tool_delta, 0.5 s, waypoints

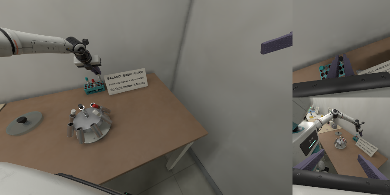R 249 59 162, -86 48 19, 26 8 96, 128. L -344 348 625, -9 82 56, 99 0 16, 15. Base. Camera 474, 0 69 73, 100 0 0

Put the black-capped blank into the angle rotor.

R500500500 L511499400488490506494 B500500500
